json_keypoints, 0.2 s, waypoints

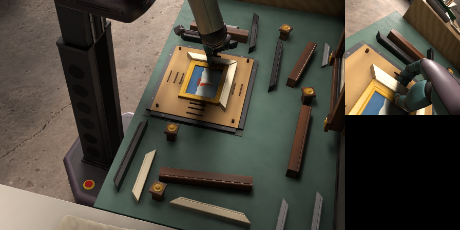R 326 73 42, 1 3 -100, -15 99 2, 22, tips 15 29 124, 24 66 125, 6 66 126, -10 42 56, -22 42 51. Base. Camera 629 -1014 1043, -25 61 -75, 93 38 0
{"arm": {"points": [324.9, 69.8, 162.2, 329.6, 52.0, 41.8, 323.3, 93.5, 42.7], "thumb": [15.2, 29.2, 124.3], "index": [24.1, 66.4, 125.3], "middle": [6.1, 66.1, 126.0], "ring": [-9.8, 41.7, 56.3], "little": [-21.8, 42.0, 51.0]}, "base": [0.0, 0.0, 0.000]}

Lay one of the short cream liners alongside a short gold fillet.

{"arm": {"points": [324.9, 69.5, 168.8, 330.5, 46.3, 48.2, 322.5, 98.7, 49.4], "thumb": [15.2, 22.2, 124.3], "index": [24.0, 72.4, 125.3], "middle": [6.1, 72.1, 125.0], "ring": [-9.8, 40.7, 60.3], "little": [-20.8, 40.0, 53.0]}, "base": [-0.1, -0.1, 0.000]}
